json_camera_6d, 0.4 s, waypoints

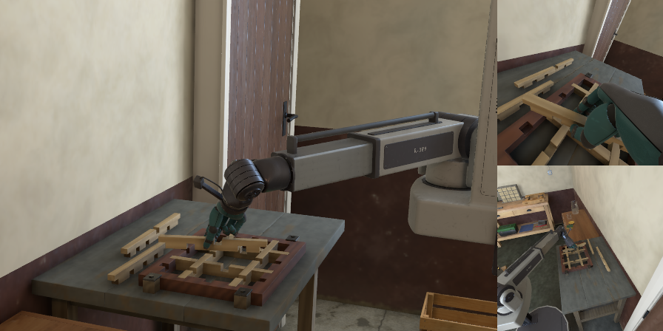R -92 175 1649, -42 87 25, 13 -22 97, 13, tips 15 33 122, 24 61 122, 6 61 123, -8 28 65, -17 31 57. Base. Camera 614, 3 -98 -22
{"arm": {"position": [-0.092, 0.175, 1.649], "rotation": [-0.900, -0.435, 0.020, 0.125, -0.216, 0.968], "gripper": 0.013, "thumb": [0.015, 0.033, 0.122], "index": [0.024, 0.061, 0.122], "middle": [0.006, 0.061, 0.123], "ring": [-0.008, 0.028, 0.065], "little": [-0.017, 0.031, 0.057]}, "base": [0.000, 0.000, 0.000]}

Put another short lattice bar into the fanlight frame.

{"arm": {"position": [-0.089, 0.205, 1.600], "rotation": [-0.863, -0.464, 0.200, 0.321, -0.198, 0.926], "gripper": 0.000, "thumb": [0.017, 0.049, 0.115], "index": [0.023, 0.053, 0.121], "middle": [0.006, 0.052, 0.119], "ring": [-0.008, 0.028, 0.064], "little": [-0.016, 0.031, 0.057]}, "base": [0.000, 0.000, 0.000]}
